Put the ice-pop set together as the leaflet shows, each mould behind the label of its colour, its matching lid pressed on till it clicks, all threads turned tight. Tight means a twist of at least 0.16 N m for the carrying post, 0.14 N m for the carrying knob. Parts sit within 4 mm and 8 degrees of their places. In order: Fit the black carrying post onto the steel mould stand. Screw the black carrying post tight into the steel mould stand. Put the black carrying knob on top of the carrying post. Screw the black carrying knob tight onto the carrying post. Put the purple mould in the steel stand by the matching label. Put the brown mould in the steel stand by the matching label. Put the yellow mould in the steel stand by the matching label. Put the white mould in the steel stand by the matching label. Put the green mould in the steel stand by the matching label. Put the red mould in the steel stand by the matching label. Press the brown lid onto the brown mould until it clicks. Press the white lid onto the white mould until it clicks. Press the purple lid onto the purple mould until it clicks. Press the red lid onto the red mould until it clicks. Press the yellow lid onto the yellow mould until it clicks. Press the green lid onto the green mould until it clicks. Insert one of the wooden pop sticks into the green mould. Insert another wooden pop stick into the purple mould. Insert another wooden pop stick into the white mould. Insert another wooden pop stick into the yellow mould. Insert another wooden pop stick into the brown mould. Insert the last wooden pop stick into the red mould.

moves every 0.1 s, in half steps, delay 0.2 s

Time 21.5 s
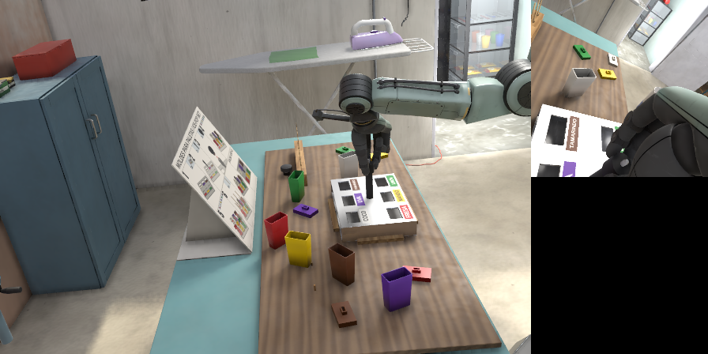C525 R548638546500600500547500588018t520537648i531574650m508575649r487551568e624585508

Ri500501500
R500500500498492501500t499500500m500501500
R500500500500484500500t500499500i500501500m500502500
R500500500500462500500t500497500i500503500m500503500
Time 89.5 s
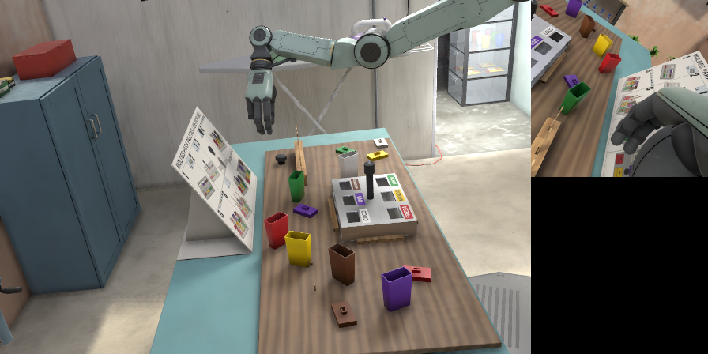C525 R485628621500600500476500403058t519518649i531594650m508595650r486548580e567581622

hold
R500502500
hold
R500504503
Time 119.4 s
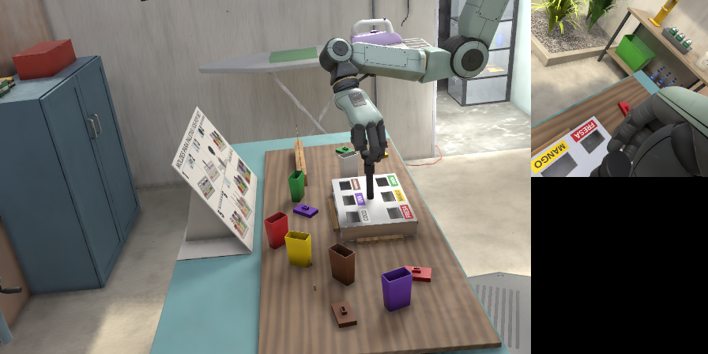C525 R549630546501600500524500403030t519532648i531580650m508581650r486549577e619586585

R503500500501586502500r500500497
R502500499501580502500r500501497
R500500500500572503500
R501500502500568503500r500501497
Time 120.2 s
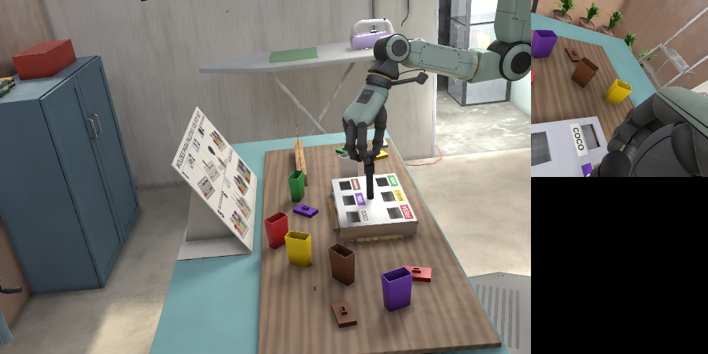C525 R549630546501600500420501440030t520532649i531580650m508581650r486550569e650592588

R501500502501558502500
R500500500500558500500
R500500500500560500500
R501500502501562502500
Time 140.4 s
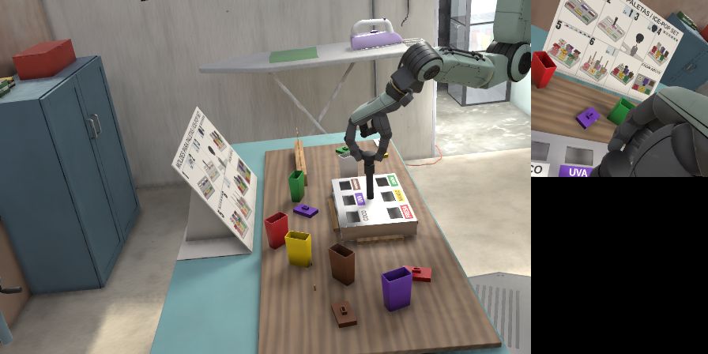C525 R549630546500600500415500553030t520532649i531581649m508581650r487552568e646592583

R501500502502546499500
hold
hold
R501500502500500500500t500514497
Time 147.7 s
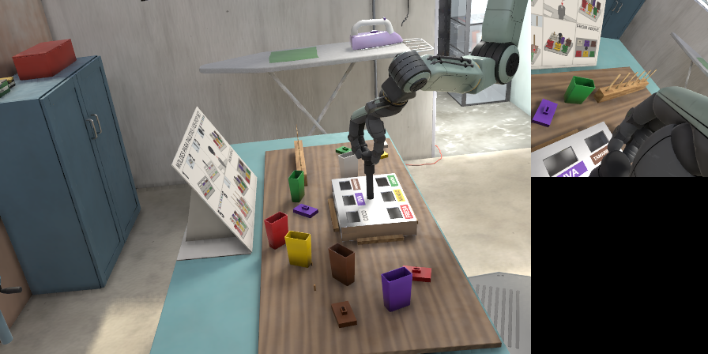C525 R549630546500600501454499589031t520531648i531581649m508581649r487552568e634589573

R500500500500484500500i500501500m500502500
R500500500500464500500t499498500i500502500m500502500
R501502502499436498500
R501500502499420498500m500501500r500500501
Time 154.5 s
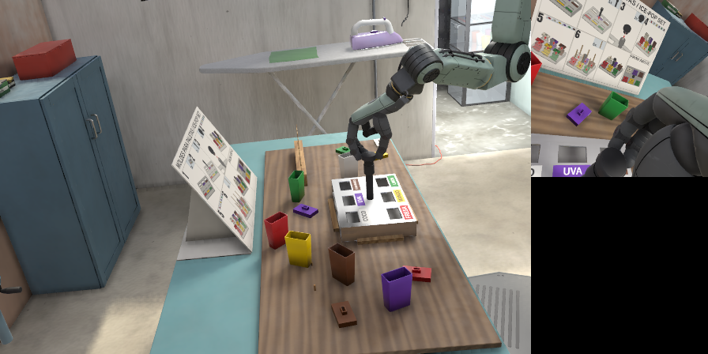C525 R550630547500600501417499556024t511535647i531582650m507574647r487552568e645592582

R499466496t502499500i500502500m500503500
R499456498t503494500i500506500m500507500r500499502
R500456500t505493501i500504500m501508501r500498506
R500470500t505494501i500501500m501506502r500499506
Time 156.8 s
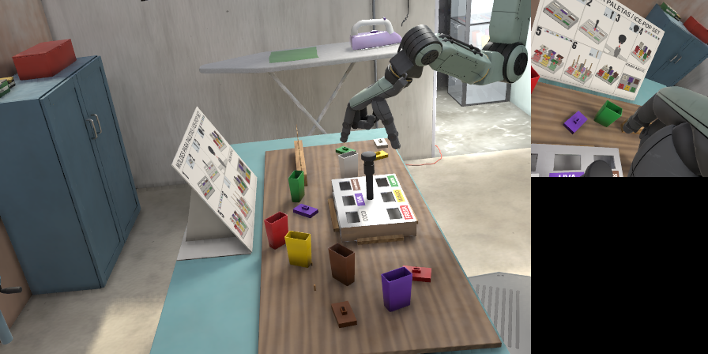C525 R549620546500600500417500556082t520487647i520624649m508552590r487548580e643591580

R497506434500480500500t499513501i499491501
R495510415500476500500t500511500i500490500
R495512402500474500500t500506500i500490500
R495514400499472498500t500506500i500490500
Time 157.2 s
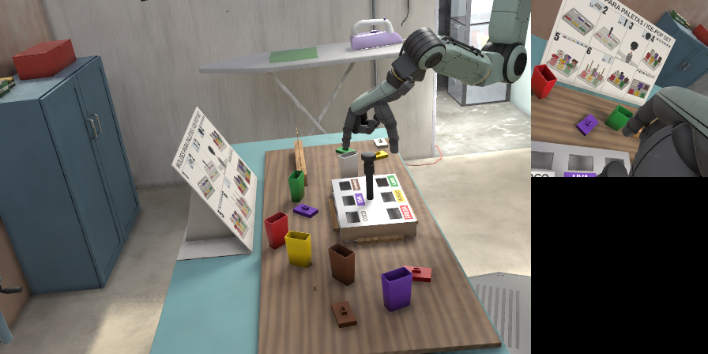C525 R549621538500600501413500549068t520498649i519617650m508552590r487548580e641591578

R495516400497470500500t500505500i500495500
R495518400497470500500t500502500i499500500
R495518400497472500500t500507500i500495500m500500499r500500499
R495520400498472501500t500501500i500499500m501500500r500501500
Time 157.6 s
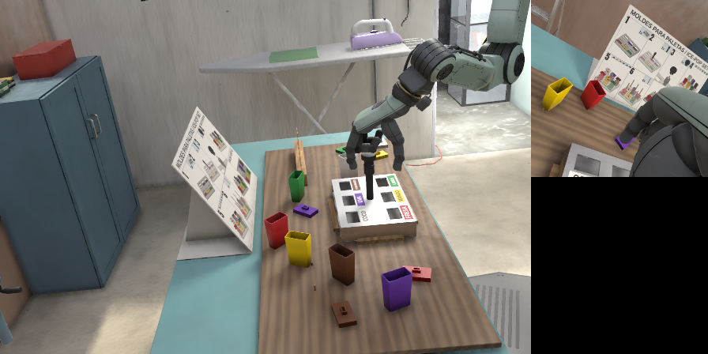C525 R548625516501600501404500529053t520507649i520605650m508552590r487548580e636589570

R493524401498470501500t500504500i501497500
R493526401497470500500t500498500i500501500m500500501r500500501
R495530402497472500500
R494534405497472500500
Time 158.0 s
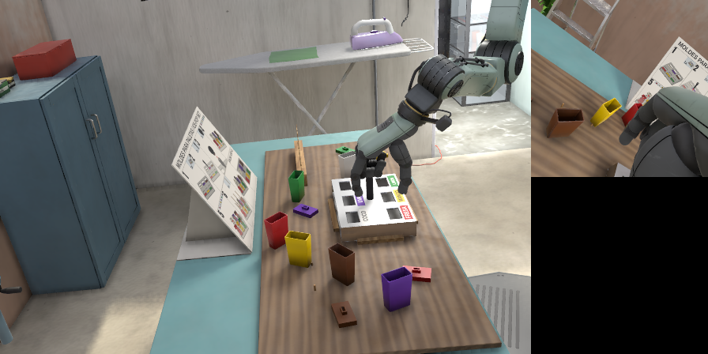C525 R546629494500600502400500508048t520511649i520603650m508552589r487549580e631585561

R494536405497472500500
R494538408497474502500
R496538411497474502500
R495534420497476500500
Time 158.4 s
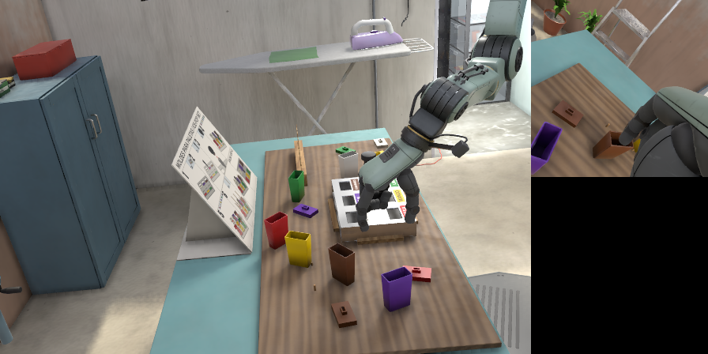C525 R545637473501600502401501486050t520509649i519603650m508552590r487548580e625579549

R496530440497482500500
R497528464496490501500
R500518484
R499504496498498501500
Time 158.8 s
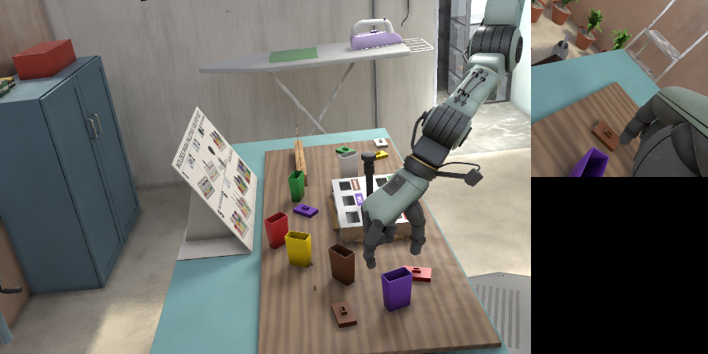C525 R544644456501600502405501470050t520509649i519603650m508552590r487548580e619571538

hold
hold
R500518503t500502500i500499500
R502534503500498500500t500506500i500496500
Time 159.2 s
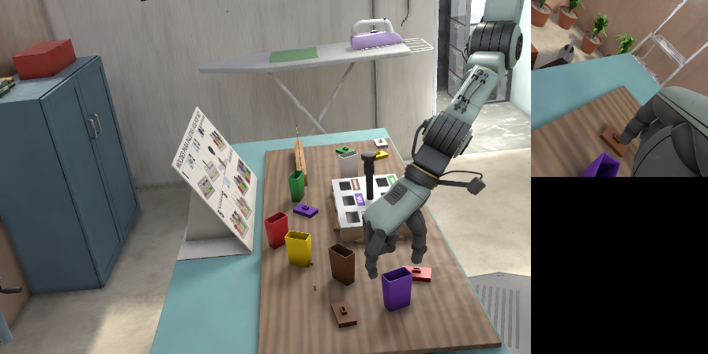C525 R544647453500600501405500467050t520509649i519603650m508552590r487548580e619569536

R502538503500496500500t500509500i500492500
R501532502t500511500i500490500
R500518500t500511500i500490500
Rt500499500i500499500
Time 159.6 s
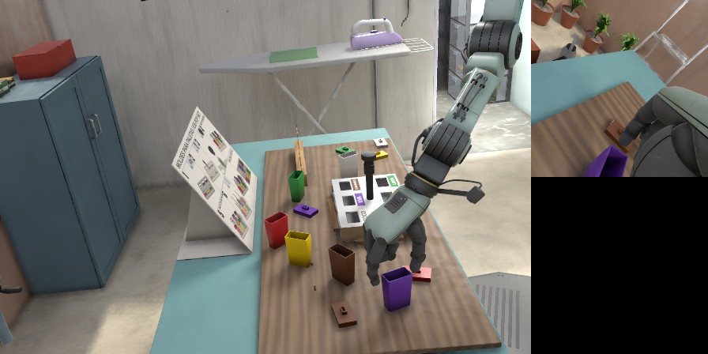C525 R544652454500600501406501466042t520514649i519599650m508552590r487548580e618568535

Rt500503499i500495499m500500498r500500498
R501500502t500509499i501489499m500499496r500500496
Rt501516498i502484498
Rt501514498m500500496r500500496
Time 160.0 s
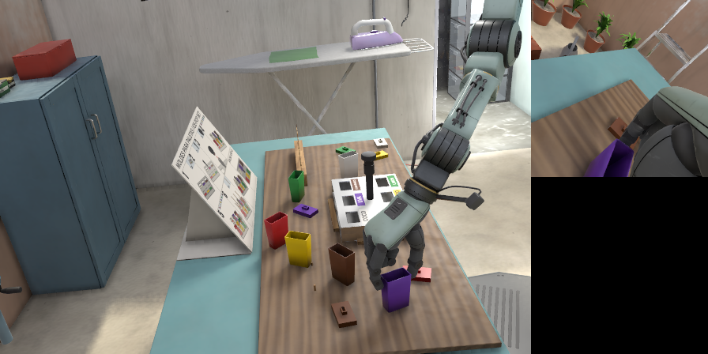C525 R544655454500600501406500466033t520520648i519592650m508552589r487548580e617567534

Rt501516497i502484497m500500496r500500497
Rm500500496r500500497
Rm500500496r500501497
R503500500m500500496r500501497
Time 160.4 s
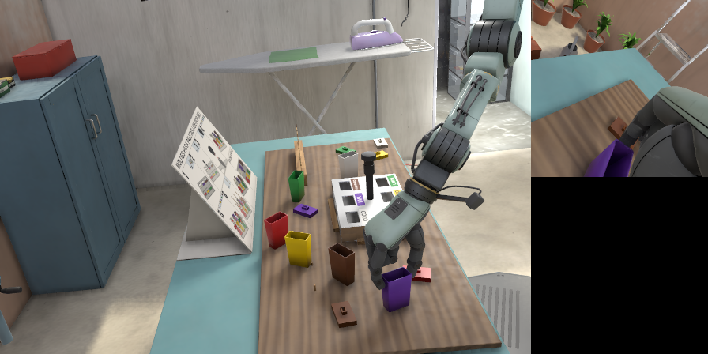C525 R544655454500600501406500466029t519523648i520589650m508552584r487549574e617568535

hold
Rm500501497r500501497
hold
hold
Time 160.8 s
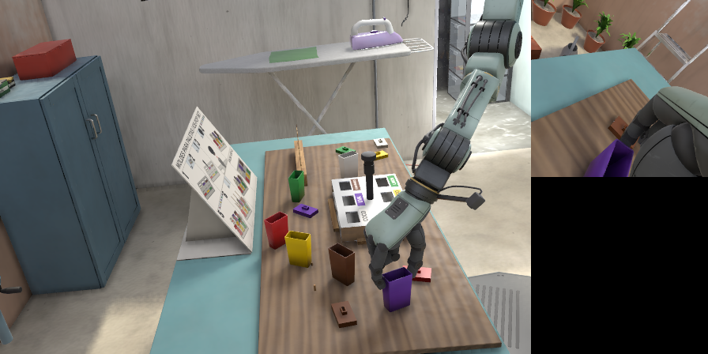C525 R545655454500600501406500466029t519523648i520589650m508552579r487549571e618568535

R498482507500496500500m500501498r500501498
R498468517500494500500
R497470538499486498500
R494480558499478498500
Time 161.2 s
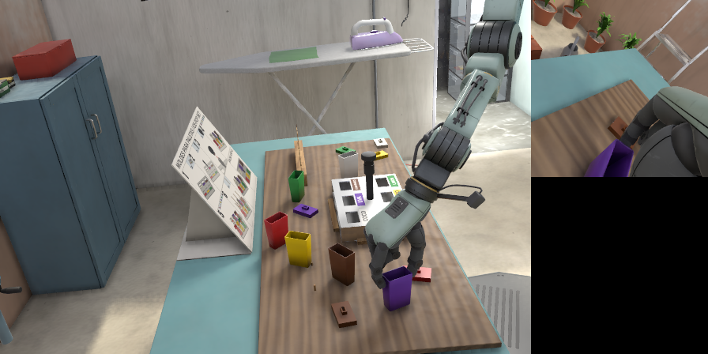C525 R545653454500600501406500465029t519523648i520589650m508553577r487551568e618569536

R491484573500474500500
R490484584500470500500
R489482593500466500500
R489480600499464498500
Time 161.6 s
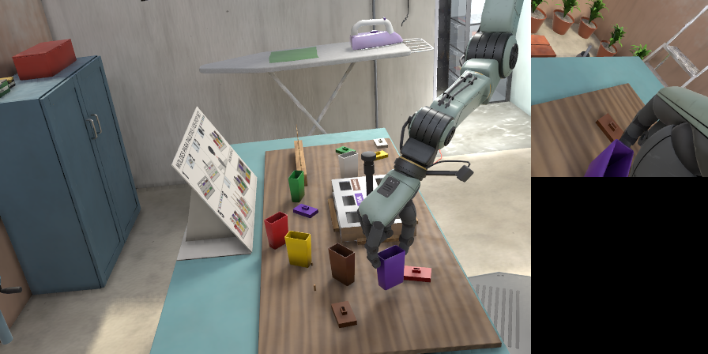C525 R544648466500600500413500452030t519523648i520589650m508554575r487551567e622578550

R489480603500462497500
R488482601502462499500
R488482601500462500500
R488482601500462497500
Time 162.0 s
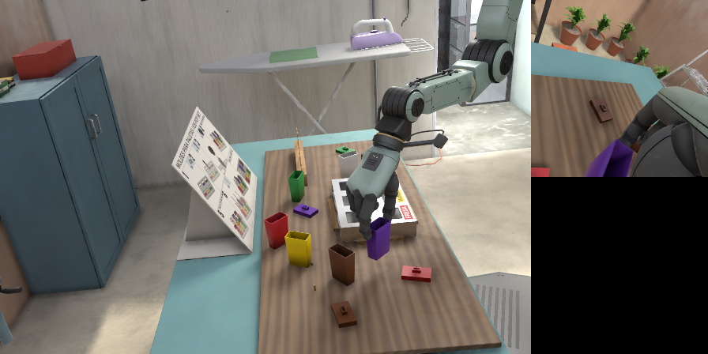C525 R541643487500600500429500430030t519523648i520589650m508554575r487551567e626585566

R488484601500462497500
R488484601502462499500
R489486603502464499500
R487490604500464497500
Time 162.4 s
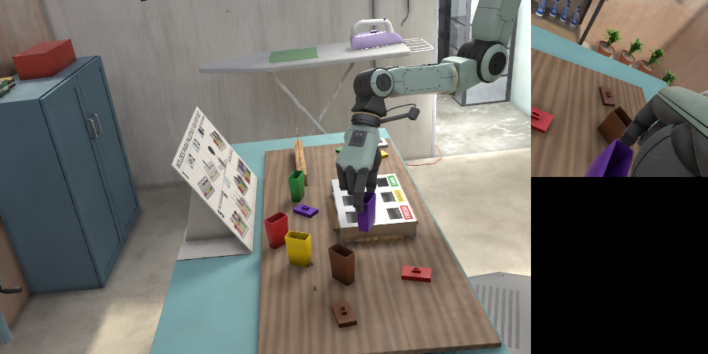C525 R539639509499600499452499412030t519523648i520589650m508554575r487551567e627587576

R486494602500462497500
R488504598503462498500t502515498
R489516590503466498500
R491524566502476499500
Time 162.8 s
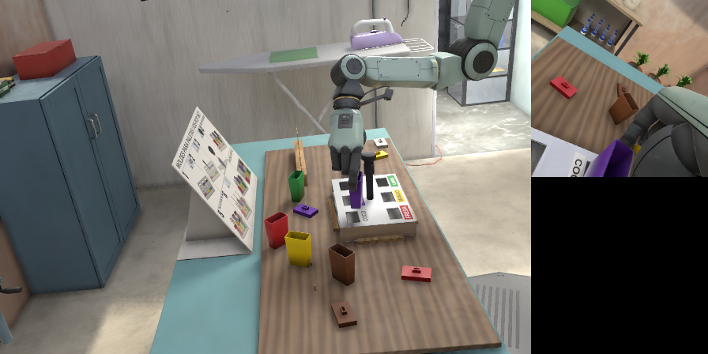C525 R537637531499600499478499402030t519523648i520589650m508554575r487551567e622587582

R494524541502486499500
R499516518
R501504504502498499500
hold
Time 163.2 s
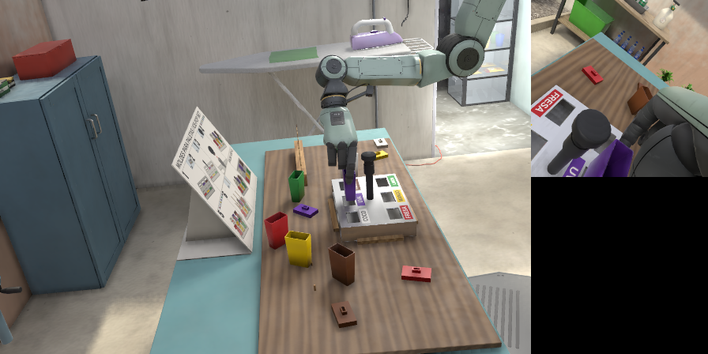C525 R535641546499600499497499400030t520523649i520589650m508554575r487551567e616585586

hold
R496514501
R494528499501500502500
R497540500
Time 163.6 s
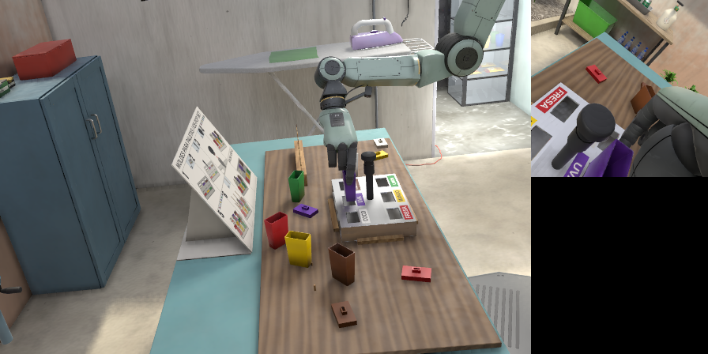C525 R535642546500600500498500400030t520523649i520589650m508554575r487551567e616584586

R500546500
R500540500
R500530500
R501516502
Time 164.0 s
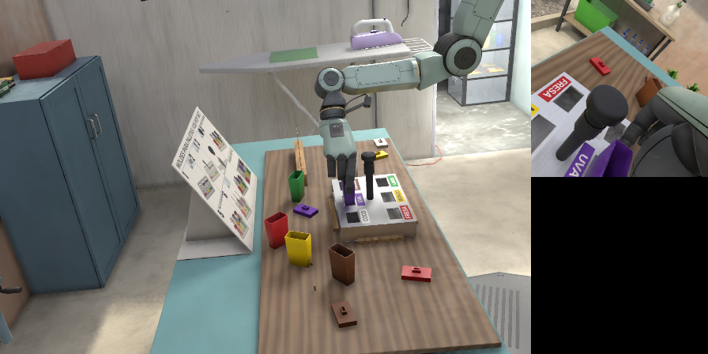C525 R534650546500600500498500400030t520523649i520589650m508554575r487551567e615584585

hold
hold
hold
Rt501512498i501488498
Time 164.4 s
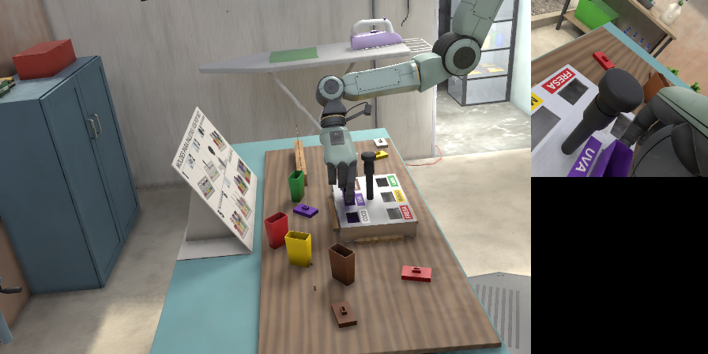C525 R534654546499600500498500400030t520523649i520589650m508554575r487551567e614584585

Rt500504500i500496500
Rt500499500i500501500
hold
Rt500499500
Ri500501500
Rt500497500i500503500
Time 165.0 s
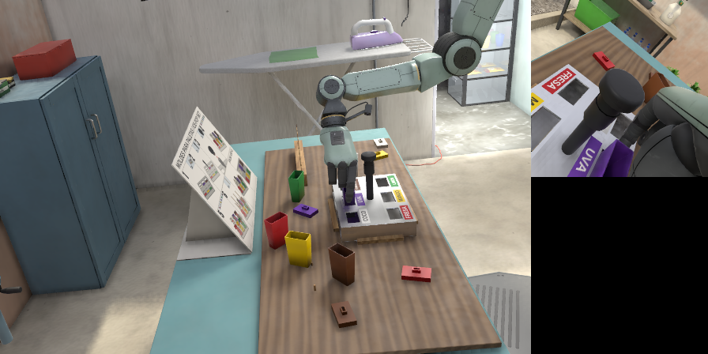C525 R534654546499600500498500400033t520521649i519591650m508554575r487551567e615584585

R499496498t500494500i500506500m500499504r500499504
R500482500t500495500i500504500m500499507r500497507
R499464496t500498500m500501508r500498509
R495448481500506500500m500500507r500499507
R492440461500514500500m500500506r500500505
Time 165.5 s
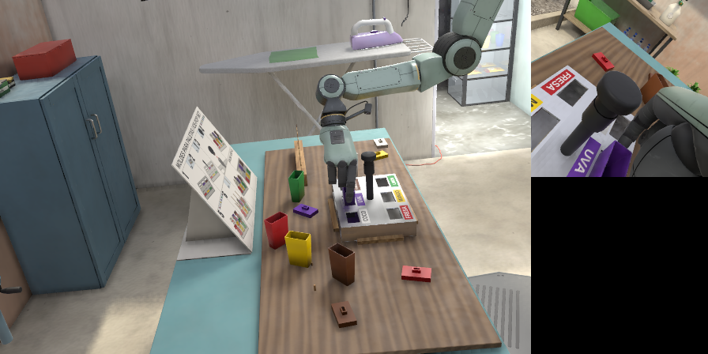C525 R534652546499600500498500400040t520516649i519596650m508553579r487550571e615584585

R489454435500524500500m500499505
R485474416499532498500
R481486408499534498500r500500501
R480488406500534500500
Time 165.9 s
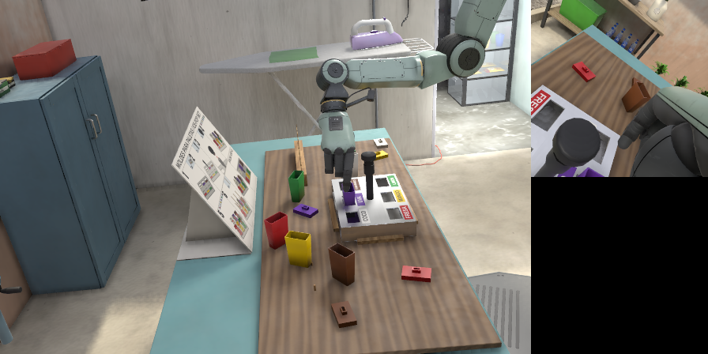C525 R533641538499600501487501401040t520516649i519596650m508553588r487548579e616585583

R483492407500534500500
R483496407498534501500
R483502407500534503500
R483506407500534503500
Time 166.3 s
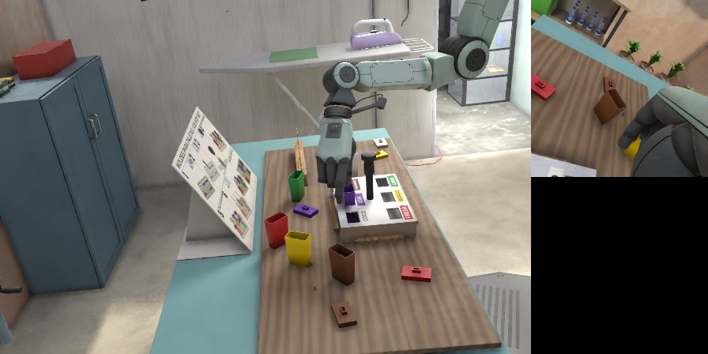C525 R529639517501600501462502407040t520516649i519596650m508552589r487548580e616583576

R481512408497536502500
R481518408497536502500
R484522411500532503500
R484520418500530503500
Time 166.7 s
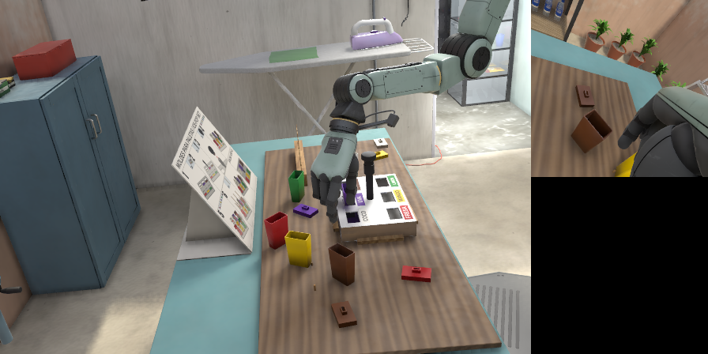C525 R525640497501600501439501420040t520516649i519596650m508552589r487548580e613580566

R489522440500522503500
R494522464500512503500
R499514486498506501500
hold
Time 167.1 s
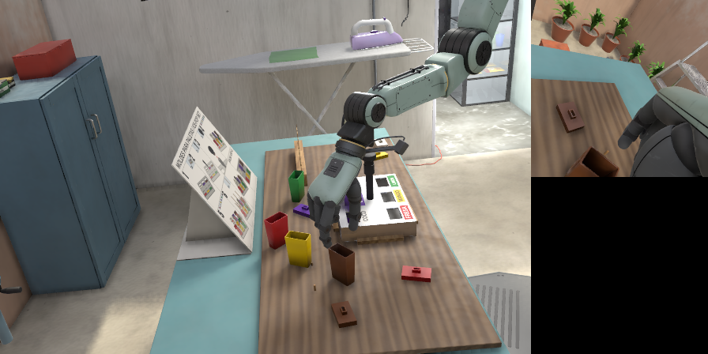C525 R522644480501600501424501435040t520516649i519596650m508552589r487548580e609574555

R500502503
hold
R498504501t500502500i500498500
R498518501500502500500t500505500i500495500
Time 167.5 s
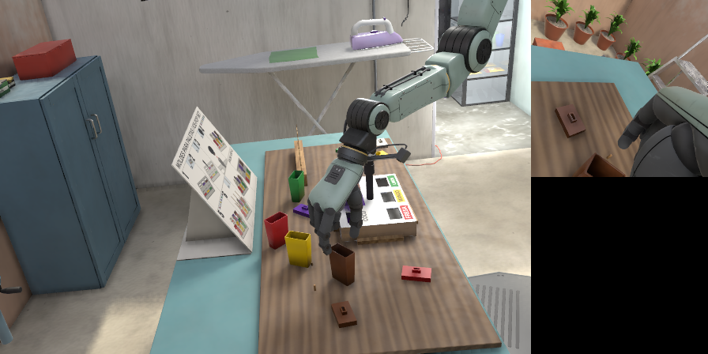C525 R521646478501600500422500437040t520516649i519596650m508552589r487548580e608573553

R498532501500504500500t500508500i500492500
R498538501t499510500i500490500
R498534501t500511500i501489500
R500518500t500510500i501489500
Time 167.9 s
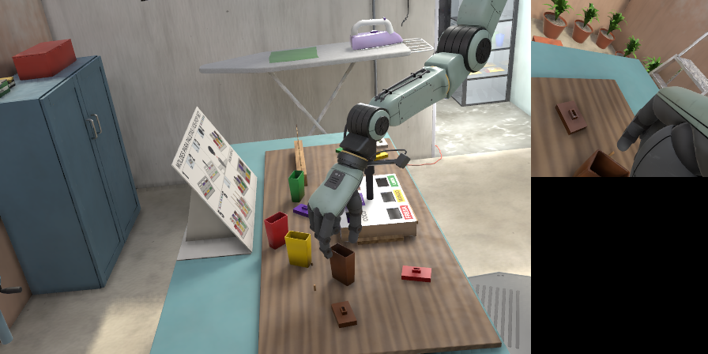C525 R521650478501600500421501438033t520520649i519591650m508552589r487548580e607572552

R500506500t500510500i500495500
Rt500503500i500495500
Rt500499500i500499500
Rt500504498i501492498m500500499r500500499
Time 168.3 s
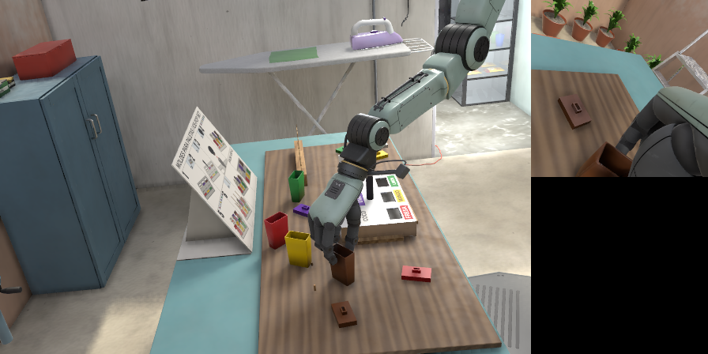C525 R521655478501600500421501439014t520533649i520579650m508552589r487548580e606571551

R500500500t501511497i502488497m500500496r500500496
Rt501515496i502486496
Rm500500496r500500496
Rt502515496i502486496m500500496r500500497
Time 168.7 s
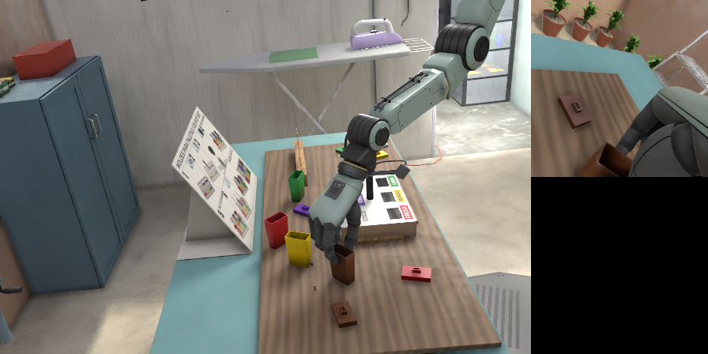C525 R521655478501600500421500439012t519533648i521577650m508552588r487549578e606571551

Rm500500496r500500497
R500496500m500500496r500501497
R502482506500502500500
R504466518500504500500m500500496r500501497
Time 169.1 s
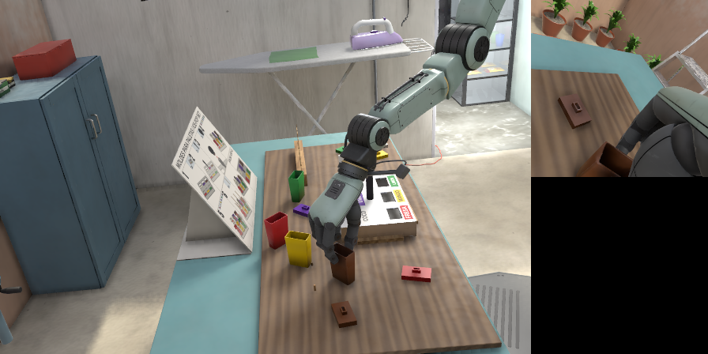C525 R521655478501600500421500439012t519534648i521577650m508553582r487549573e606571551

R505462542501510502500
R511466565500514500500m500501497r500501497
R513466581500516500500
R514462593500520500500
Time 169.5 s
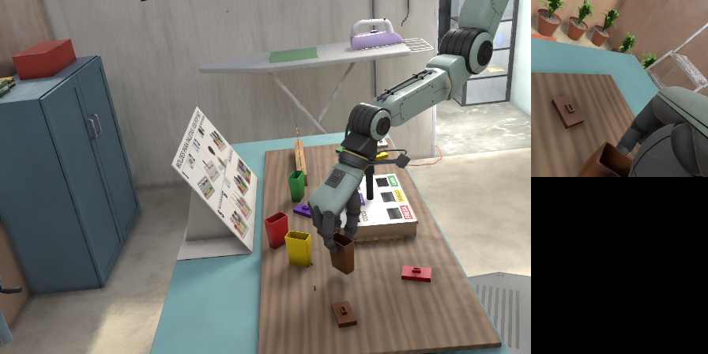C525 R521649483500600500419500442012t520534648i521577650m508553578r487550570e611576556

R515462600502522499500r500501499
R516464602502522499500
R516464602502522499500
R515464603502524499500
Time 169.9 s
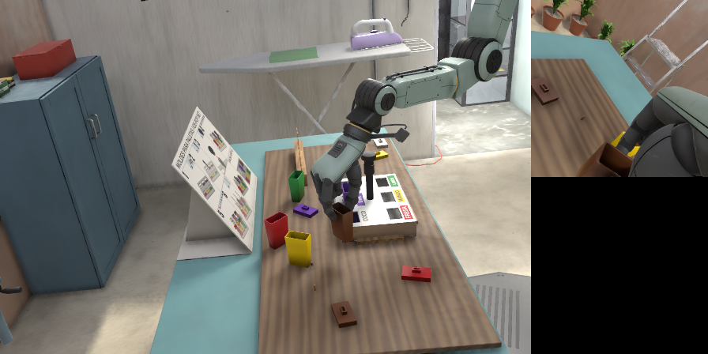C525 R524642500499600499412499452012t520534648i521577650m508554576r487551568e622584568

R515466603502524499500
R516468604503522498500
R517470606503524498500
R517474606502524499500
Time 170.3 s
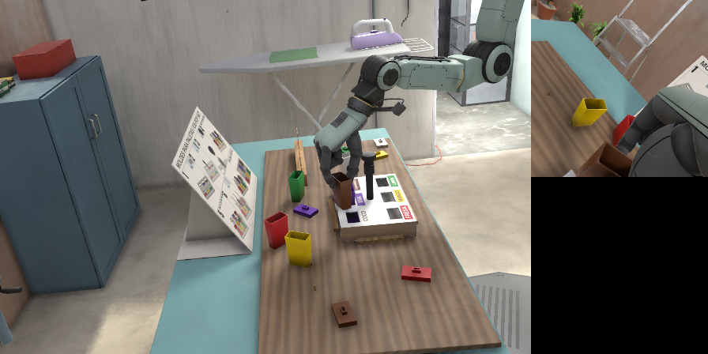C525 R528633525499600499405499470012t520534648i521577650m508554576r487551567e632589578

R516486607502524499500
R516502607502524499500
R514524599502522499500
R513550584502518499500
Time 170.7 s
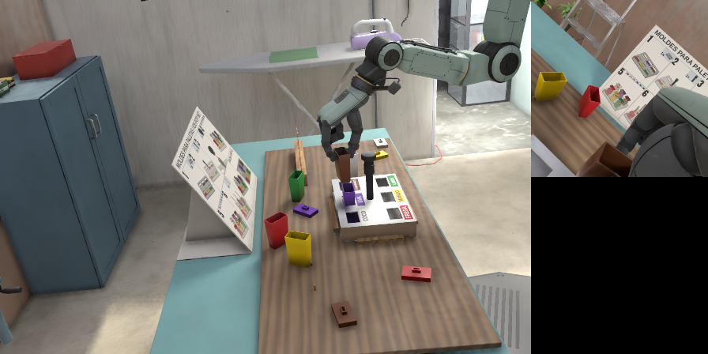C525 R532627548500600499401500487012t520534648i521577650m508554576r487551567e640591584

R510564561503514500500
R505560529
R502542509
R500520503
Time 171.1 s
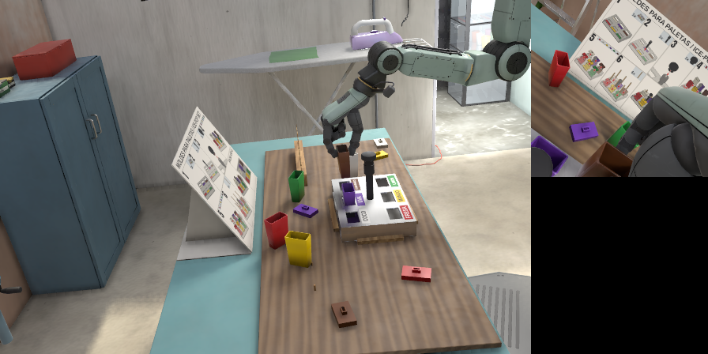C525 R535636566500600499400500501012t520534648i521577650m508554576r487551567e648592588

hold
hold
hold
R501514502498502501500
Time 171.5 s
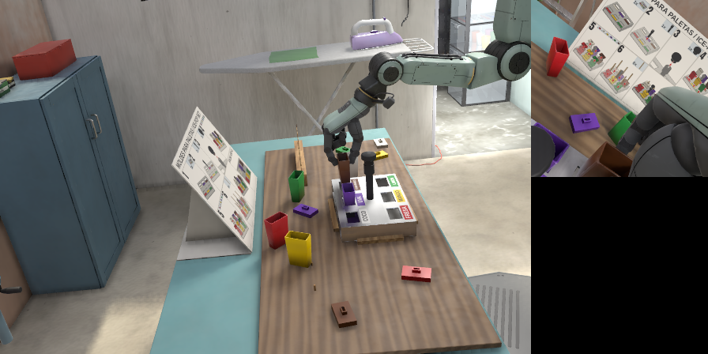C525 R535641567500600500400500502012t520534648i521577650m508554576r487551567e649592589

R502530503498504501500
R501544502
R500546500
R500540500
